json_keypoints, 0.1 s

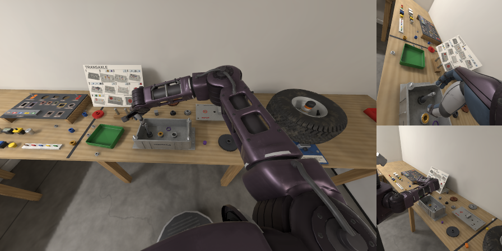R 576 47 231, 0 0 -100, 92 39 0, 44, tips 13 11 104, 20 67 105, 6 68 105, -8 34 55, -18 33 50. Base. Head -20 50. Camera 122 -32 672, 60 -22 -77, -34 -94 0
{"arm": {"points": [575.4, 47.0, 351.2, 546.4, 34.9, 231.0, 605.2, 60.0, 231.3], "thumb": [12.8, 10.9, 104.2], "index": [19.9, 67.2, 105.2], "middle": [5.7, 67.7, 104.9], "ring": [-8.3, 33.6, 55.4], "little": [-18.2, 32.9, 49.6]}, "base": [0.0, 0.0, 0.000], "head": [-0.349, 0.873]}

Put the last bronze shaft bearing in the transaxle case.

{"arm": {"points": [575.7, 49.8, 350.8, 546.6, 37.3, 230.8, 605.4, 62.5, 230.9], "thumb": [12.8, 11.0, 104.2], "index": [19.7, 67.6, 105.9], "middle": [5.8, 67.8, 104.8], "ring": [-8.4, 33.3, 54.8], "little": [-17.9, 32.9, 49.0]}, "base": [8.6, 21.8, 0.000], "head": [-0.348, 0.873]}
